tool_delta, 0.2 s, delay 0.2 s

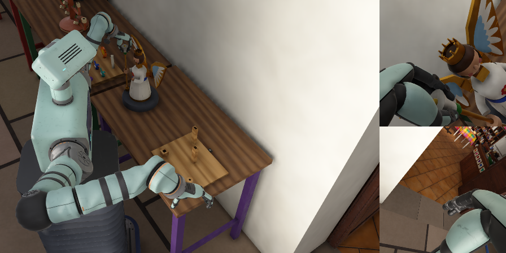R 64 943 586, 0 100 0, 99 0 15, 81, tips 13 -10 103, 18 89 104, 3 90 105. L -245 1143 1578, 0 100 8, -92 3 -39, 11, tips 12 -26 104, 20 -48 105, 5 -51 105. Base. Camera 1433, 5 73 69, 100 -6 0

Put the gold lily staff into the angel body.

R500500500500500500500 L500500503500500500489t502487496i499505498m500507497 B500500500
